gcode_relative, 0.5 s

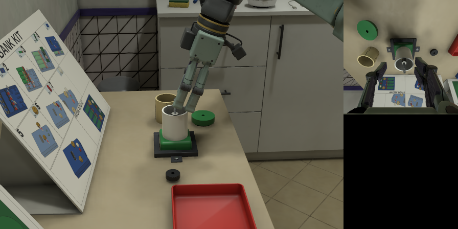R 635 15 121, 34 0 -94, -3 100 -1, 68. Camera 659 812 474, 0 -89 -45, -100 0 -1

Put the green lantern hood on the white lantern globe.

G91 G1 X-47.4 Y-80.0 Z-29.6 A0.0 B2.0 C-11.5 S71.5
